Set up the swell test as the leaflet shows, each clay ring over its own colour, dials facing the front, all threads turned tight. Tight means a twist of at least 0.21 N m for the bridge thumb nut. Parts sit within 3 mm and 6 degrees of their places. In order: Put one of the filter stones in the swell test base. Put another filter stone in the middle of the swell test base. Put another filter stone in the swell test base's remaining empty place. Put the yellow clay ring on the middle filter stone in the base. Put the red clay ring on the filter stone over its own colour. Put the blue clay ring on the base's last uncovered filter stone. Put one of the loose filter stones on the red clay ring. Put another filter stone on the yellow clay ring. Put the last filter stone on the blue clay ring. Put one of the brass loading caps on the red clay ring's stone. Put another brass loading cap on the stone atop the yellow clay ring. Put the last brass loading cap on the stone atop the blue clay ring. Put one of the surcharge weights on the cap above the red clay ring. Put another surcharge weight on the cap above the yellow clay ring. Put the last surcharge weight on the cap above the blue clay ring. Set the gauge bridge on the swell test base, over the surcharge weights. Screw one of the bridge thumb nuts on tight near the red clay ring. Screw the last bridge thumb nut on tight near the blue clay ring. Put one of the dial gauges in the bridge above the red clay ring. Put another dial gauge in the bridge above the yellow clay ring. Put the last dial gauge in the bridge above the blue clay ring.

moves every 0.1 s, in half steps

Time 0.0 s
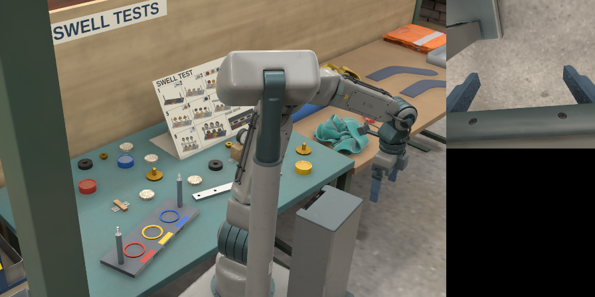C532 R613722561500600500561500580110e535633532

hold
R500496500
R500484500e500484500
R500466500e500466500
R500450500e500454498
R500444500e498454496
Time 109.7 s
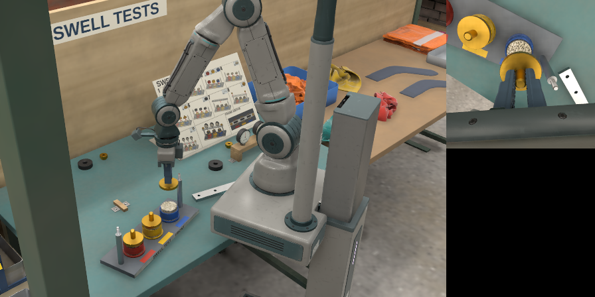C532 R464746598500600500499500600013e512614612

R498572496
R502538500
hold
hold
hold
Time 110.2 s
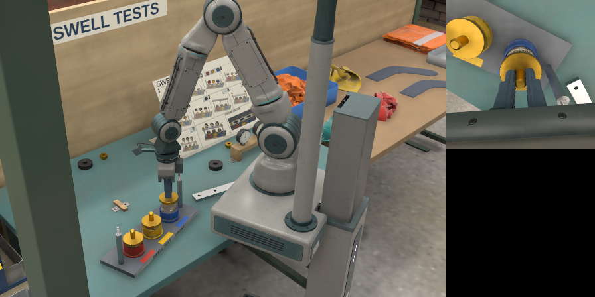C532 R464755598500600500499500600013e502618612

hold
R498514500
R498528500
R500532500
R500526500
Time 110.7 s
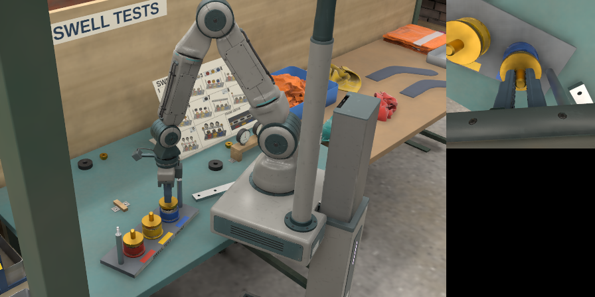C532 R464760598500600500499500600013e497621612

R502518500
R500512500500500500511
hold
hold
hold
hold
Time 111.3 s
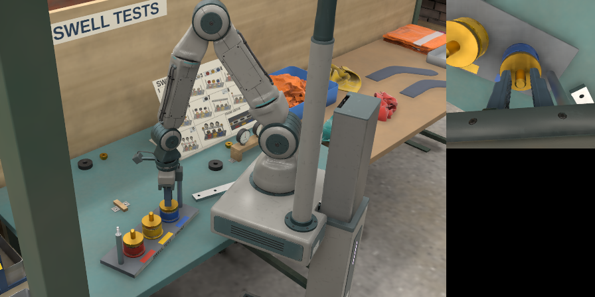C532 R464762598500600500499500600024e495622611

hold
hold
hold
R502500500
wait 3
R498472500
R488446505500502500505
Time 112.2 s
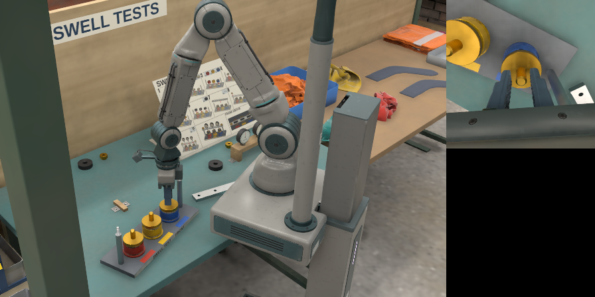C532 R464759597500600500499500600028e496621611

R452444522500506502500
R413464540500508504506
R382488550501510506500
R378502555501512506505
R380512555501512506500e441546539
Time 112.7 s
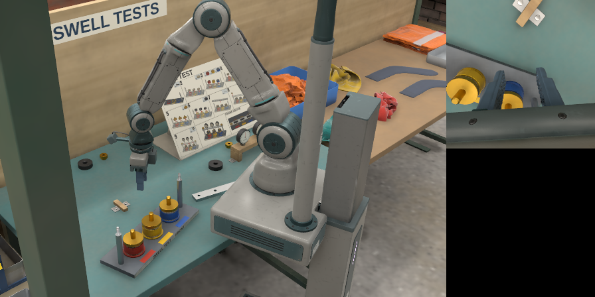C532 R440753608496600500507500600040e495623618

R378514555501512506505
R378516557501512508500
R378516555501512508506
R380516555503512508500
R378516555503512506505
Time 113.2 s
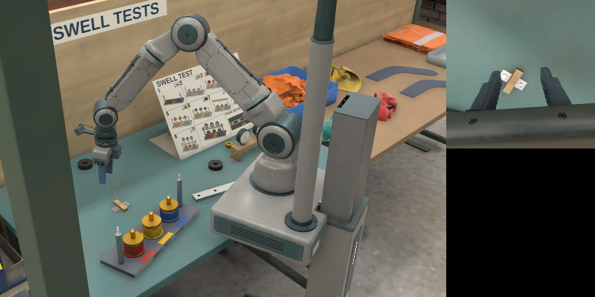C532 R410757623491600502517500598056e481637626

R380516553503512506500
R380516555503512508505
R380516555503512508500
R380520553501512508505
R382526550501512508500
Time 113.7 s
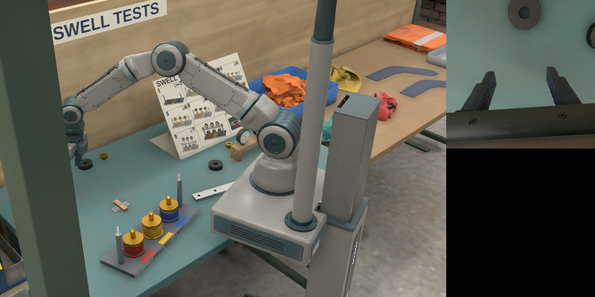C532 R380762636487599504528500596066e466658630

R390534550503512508500
R413542540
R440548525502506504500
R469534513
R488514503500502502503
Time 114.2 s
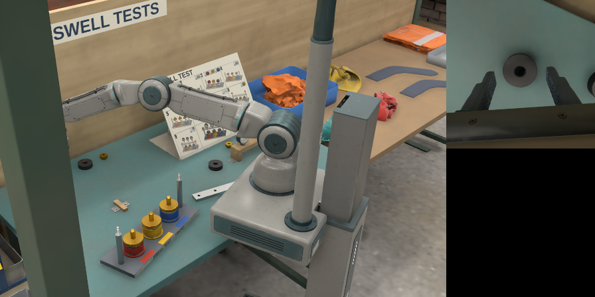C532 R363771644484599506533499594066e456685628

hold
hold
hold
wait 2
R500516500
R500534500
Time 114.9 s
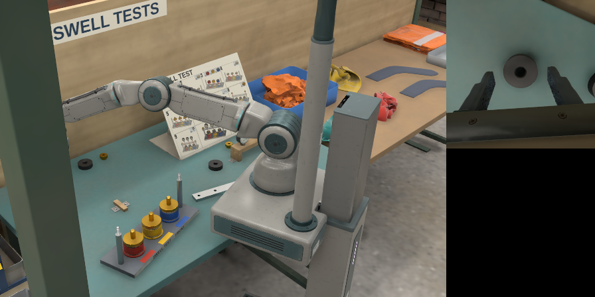C532 R363771644484598506534500594069e456686628

R500544498
R500538500
R502524500
hold
hold
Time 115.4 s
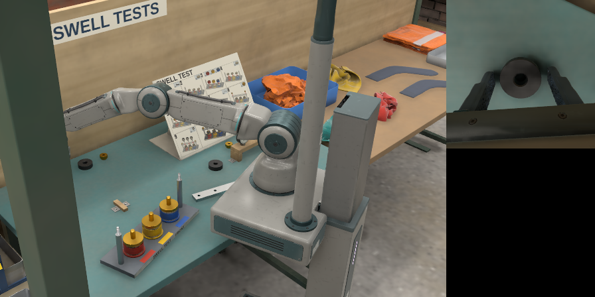C532 R364779644484598506533500594069e455691628

R500498500500500500471
hold
hold
hold
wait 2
R506472495500498500500
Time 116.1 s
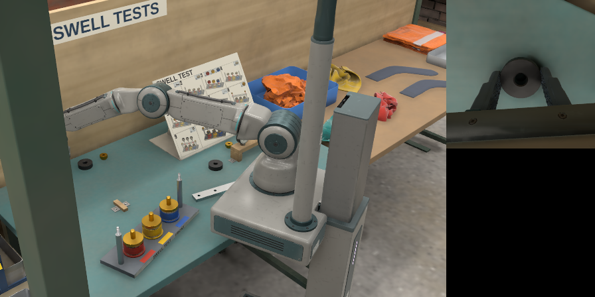C532 R363779644484598506533500594051e455691628

R513446485500496500500e515438509
R533420463500494502500
R557422439500490500500
R573428421500486500500
R583444410500484498500
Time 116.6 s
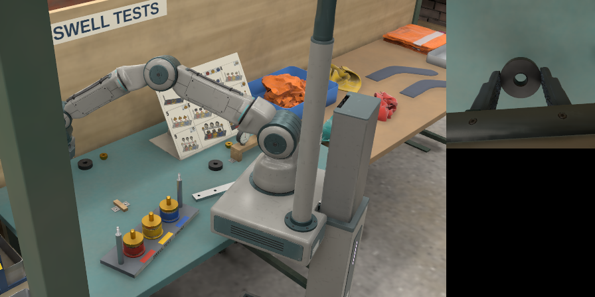C532 R373763633483598505527500596051e462665628

R586458408500484498500
R588464406500482500500
R588466406500484500500
R588466406500484498500
R586468406500484498500
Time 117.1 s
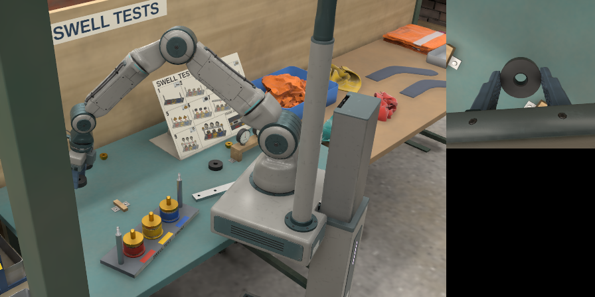C532 R395754609482598503513499599051e474642618

R586468406500482500500
R588468406500482500500e549444466
R588468406500484498500
R586468406500484498500
R586468406500484498500
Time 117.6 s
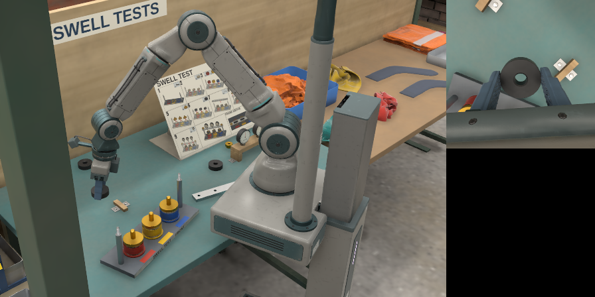C532 R417746586482598501498499600051e486628608

R588472406500484500500
R588482406498482500500
R584504408498482500500
R577526417500486498500
R555546441500490498500
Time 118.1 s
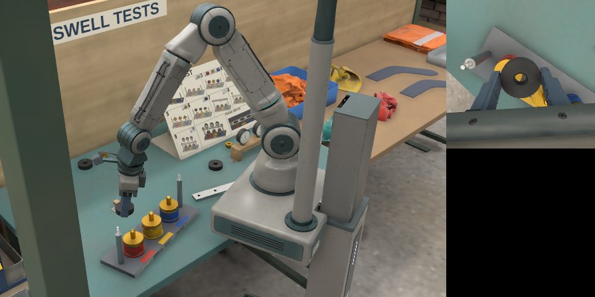C532 R438745562482598498484500599051e496621597

R529552469
R511536491
hold
R500498500
R500498500
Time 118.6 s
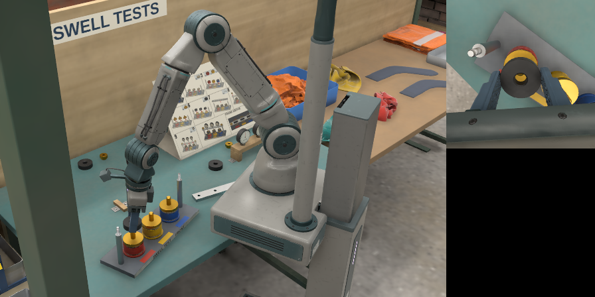C532 R442752558483598497482500598051e493623592

hold
R500504500
R500512500
R500518498
R500518498
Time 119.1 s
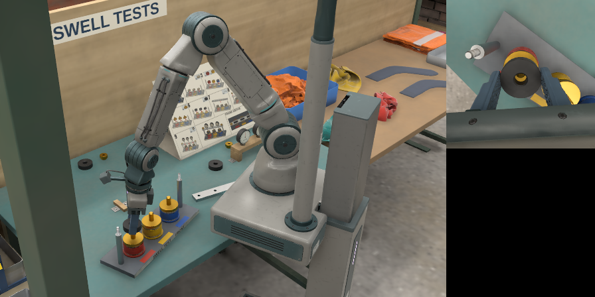C532 R442755558483598497482500598051e491624591

R500520500
R500526502
R500528502
R500526502
R500518500
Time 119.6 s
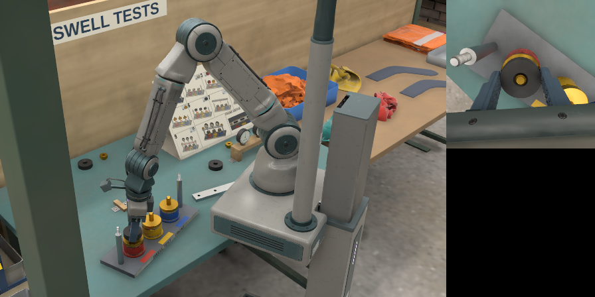C532 R442761558483598497482500598051e488628587

R502512502
R500506500500500500512
hold
hold
hold
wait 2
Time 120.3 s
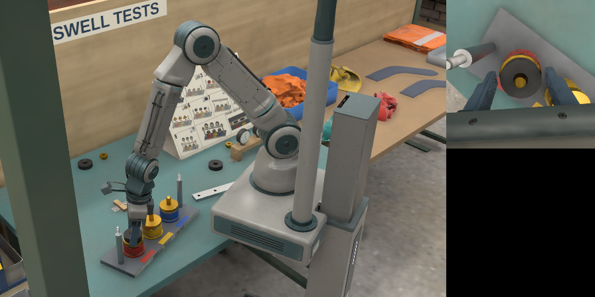C532 R442763558483598497482500598063e487629586

R500472502
R497446510
R481432540500506500500
R464442573500512498500
R448464599500518496500
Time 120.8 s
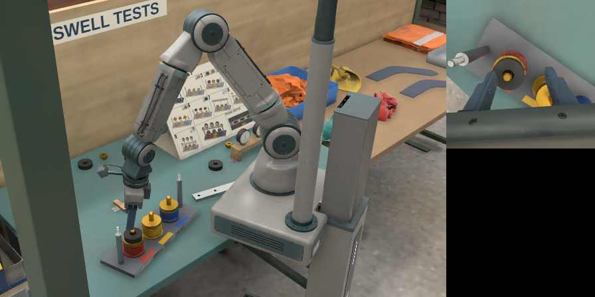C532 R438752565483599498486500599063e492623596

R443488609501520494500
R441504612501520494500e474522567
R441512612499520494503
R444516613500520496500
R443518611500520496500
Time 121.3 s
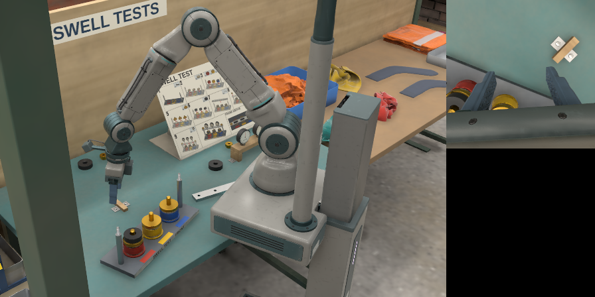C532 R424752594488599500503500600066e487628613

R443518609502518496500
R441516610500518496500
R443516611500520496500
R444516613500520496500
R443518611500520496500
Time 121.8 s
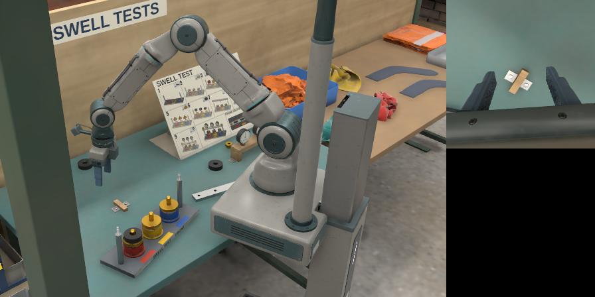C532 R411756619492600502518500598066e479639626

R441516612500520496500
R443516611500520496500
R443516611500520496500
R443520609500520496500
R441522608498520496503
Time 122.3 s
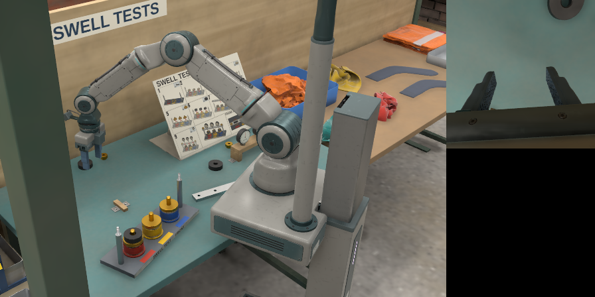C532 R395760650497600502537499593066e471655638

R443530607498518496500
R447536601500518498500
R461542578500514498500
R472542549500508500500
R486530523500504500500
